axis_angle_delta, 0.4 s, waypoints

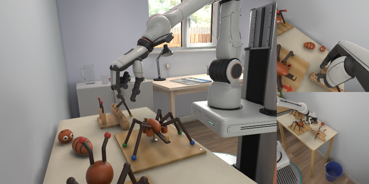R 551 156 843, 4 1 -100, 98 21 4, 7, tips 22 46 177, 22 87 178, 9 62 106, -14 57 94, -30 55 85. Base. Camera 582 763 992, -12 -97 -21, -99 13 -5

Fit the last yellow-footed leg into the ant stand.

position: 0.8 -3.5 -0.1; rotation: -0.02 0.04 -1.00 24.6; gripper: 0.7; thumb: 0.0 0.0 0.0; index: 0.0 0.0 0.0; middle: 0.0 0.0 0.0; ring: 0.0 0.0 -0.1; little: 0.0 0.0 0.0
